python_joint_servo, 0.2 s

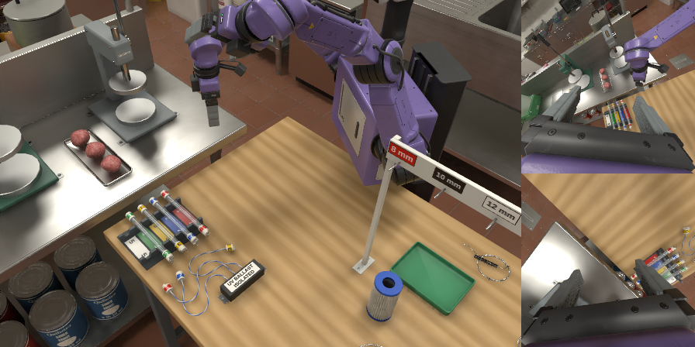R joints 137 6 56 65 105 112 -172, 531 -33 242, 0 0 -100, 0 100 0, 94. L joints 164 -16 -45 55 125 -125 123, 521 171 558, 51 -64 -58, -82 -15 -55, 94. Torso joints 650. Base. Camera 569 993 1015, -12 -69 -71, -98 18 -2
right.servo_j([2.390, 0.113, 0.986, 1.129, 1.841, 1.955, -3.002])
right.gripper.move(0.094)
left.servo_j([2.858, -0.282, -0.793, 0.962, 2.185, -2.181, 2.140])
left.gripper.move(0.094)
torso.move(0.650)
base.move(0.000, 0.000, 0.000)

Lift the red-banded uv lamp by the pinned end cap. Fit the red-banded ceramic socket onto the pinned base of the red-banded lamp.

right.servo_j([2.390, 0.112, 0.986, 1.128, 1.841, 1.956, -3.002])
